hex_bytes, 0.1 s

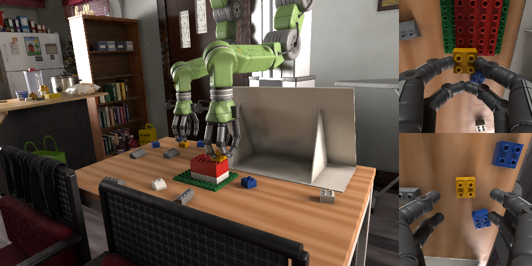R -72 306 1141, 0 100 0, 48 0 88, 68, tips 18 -42 146, 18 42 147, -18 41 147, -18 -41 146. L 52 258 750, 0 100 0, 62 0 78, 24, tips 18 19 146, 18 -21 146, -18 -5 141, -18 5 140. Base. Camera 358, -2 25 97, 100 6 0

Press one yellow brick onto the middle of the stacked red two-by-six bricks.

80080580080080080075E80080080080080080080080080080080080081A7FB7CF800800800ECD800800800800800800800800800800800800800800800
